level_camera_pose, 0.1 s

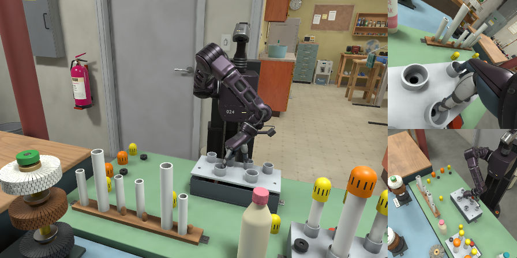R 160 449 799, 2 100 -7, -94 -1 -35, 55, tips 11 -7 104, 13 84 105, 6 38 52, -9 35 47, -18 35 43. Base. Camera 1451, 1 37 93, 100 -3 0
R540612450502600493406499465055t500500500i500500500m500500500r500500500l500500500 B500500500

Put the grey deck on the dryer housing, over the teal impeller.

R540614450502600493406499465040t501531502i501472501r500501500
